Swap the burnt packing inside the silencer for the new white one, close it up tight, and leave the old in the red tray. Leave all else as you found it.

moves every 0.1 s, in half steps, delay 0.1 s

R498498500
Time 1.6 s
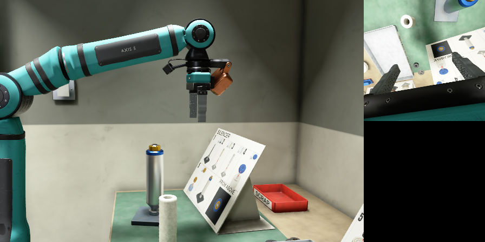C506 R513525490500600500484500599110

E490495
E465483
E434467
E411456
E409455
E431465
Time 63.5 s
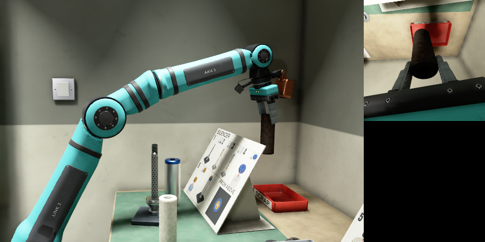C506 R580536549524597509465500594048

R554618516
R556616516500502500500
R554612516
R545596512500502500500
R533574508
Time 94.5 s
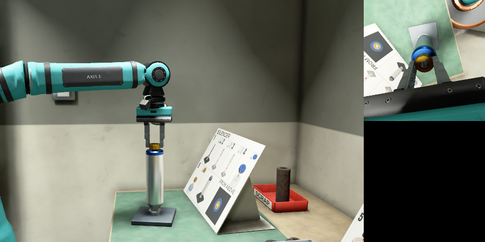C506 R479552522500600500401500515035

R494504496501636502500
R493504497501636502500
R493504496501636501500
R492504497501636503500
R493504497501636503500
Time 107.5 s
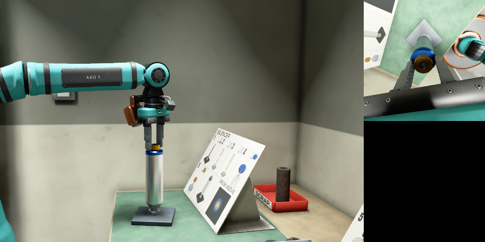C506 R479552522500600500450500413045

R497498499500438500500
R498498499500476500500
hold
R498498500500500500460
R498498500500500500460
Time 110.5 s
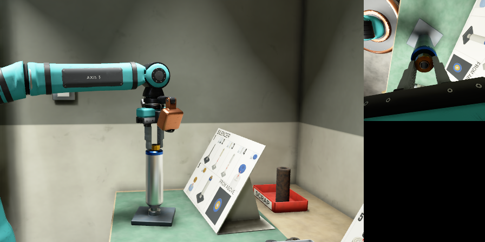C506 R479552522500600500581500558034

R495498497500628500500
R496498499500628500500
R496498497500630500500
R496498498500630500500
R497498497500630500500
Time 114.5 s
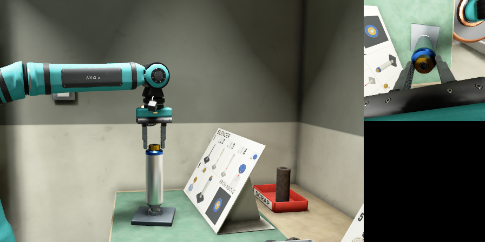C506 R479552522500600500406500465045

R498498499500372500500
R498498499500372500500
R497498500500380500500
R497498499500416500500
hold
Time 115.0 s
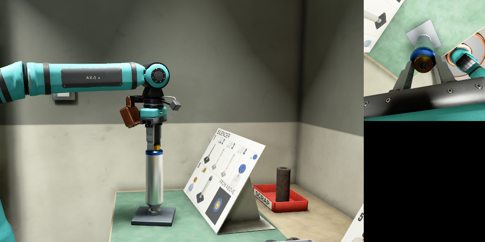C506 R479552522500600500476500403045

hold
R498498500500500500460
R498498500500500500460
R498498498500500500464
hold
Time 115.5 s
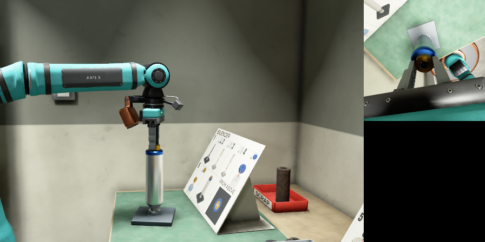C506 R479552522500600500486500401035

R497498496500508500500
R497498496500544500500
R497498496500586500500
R499498496500618500500
R499498496500628500500
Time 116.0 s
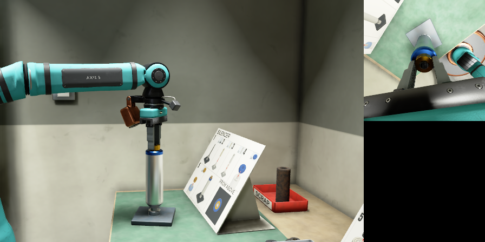C506 R479553523500600500456500410034

R497498495500630500500
R497498494500630500500
R496498495500630500500
R498498495500628500500
R497498495500628502500
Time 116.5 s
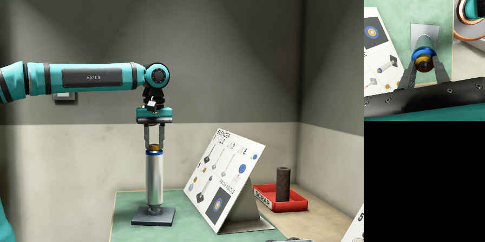C506 R479553523500600500401500487034

R496498494500628502500
R497498494500630502500
R496498495501630502500
R495500496499630503500
R496500496499630501500
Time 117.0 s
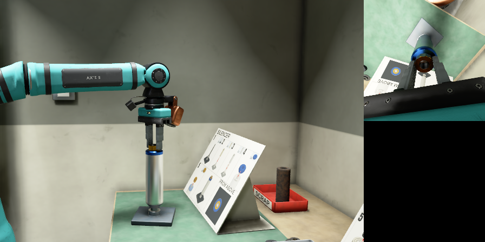C506 R479553522500600500434500575034

R495500496499630502500
R495498496500630500500
R495498495500630500500
R494498496500628502500
R495498497500628502500
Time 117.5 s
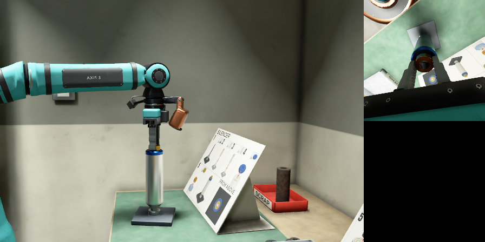C506 R479553522500600500526500597034

R495498498501628502500
R495498496501630502500
R494498497501630501500
R495498496500630500500
R496498498500630500500
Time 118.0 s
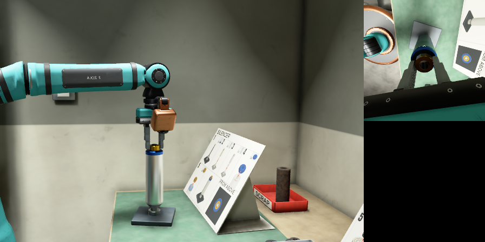C506 R479553522500600500595500533034

R497498497500630500500
R496498498500630500500
R498498498500628500500
R497498497500622500500
R498498497500586500500
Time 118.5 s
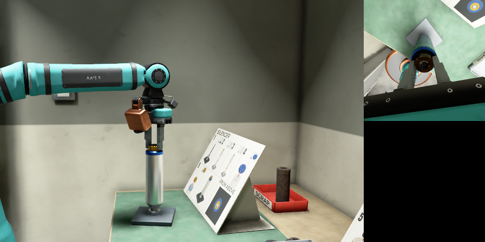C506 R479553522500600500580500440034

R497498497
R497498497500512500500
hold
hold
R498498496500500500511
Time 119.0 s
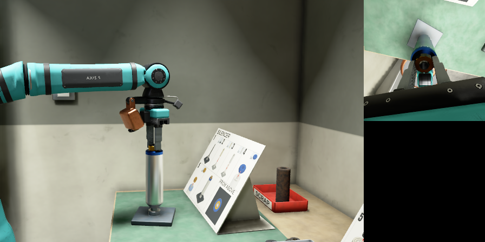C506 R479553522500600500560500420034

hold
hold
hold
R497498500500494500500
R497498500500458500500
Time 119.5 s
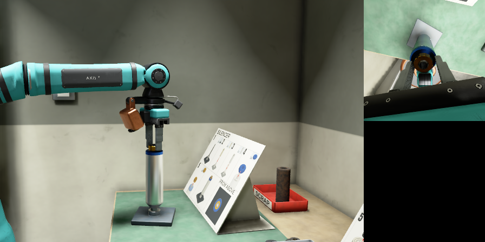C506 R479553522500600500560500420045

R497498500500414500500
R498498499500382500500
R499498498500374500500
R499498498502374499500
R498498501502372499500
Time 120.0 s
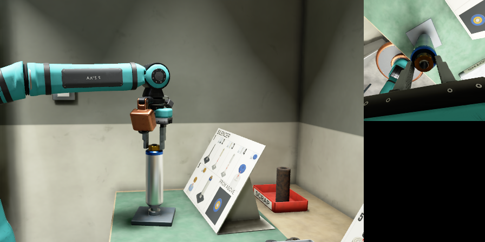C506 R479553522500600500597500478045

R498498500500372500500
R498498500500372498500
R498498499501374498500
R498498499501372498500
R498498499500372500500
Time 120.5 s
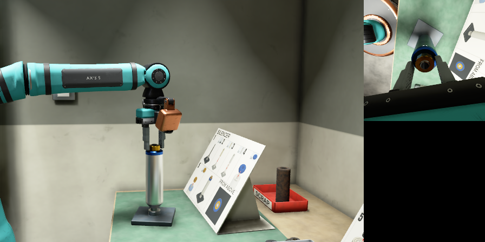C506 R479553522500600500573500568045

R499498498500372500500
R497498499500374500500
R497498499502374499500
R498498500502372500500
R498498500502372500500
